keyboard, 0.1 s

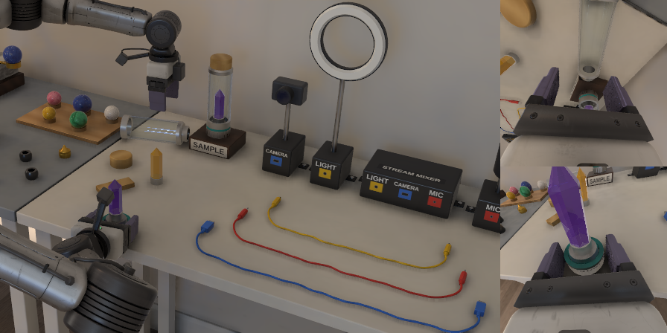R -221 806 1218, 24 14 96, 97 0 -24, 67. L -165 705 1613, 1 100 -1, 25 0 97, 74. Base. Camera 828, 3 48 88, 100 -6 0

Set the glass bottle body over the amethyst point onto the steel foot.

L> f10 w2 q1
